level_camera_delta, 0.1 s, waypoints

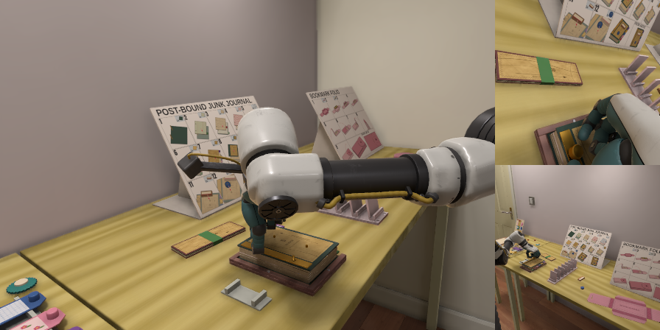R 1 276 520, 0 100 -1, -4 1 100, 13, tips 17 27 106, 18 67 108, 7 44 74, -10 41 65, -22 39 58. Base. Camera 1092, -1 25 97, 100 5 0

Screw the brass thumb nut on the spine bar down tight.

R500499501500445500499t500500500i500500500m500500499r500500500l500500501 B501500500
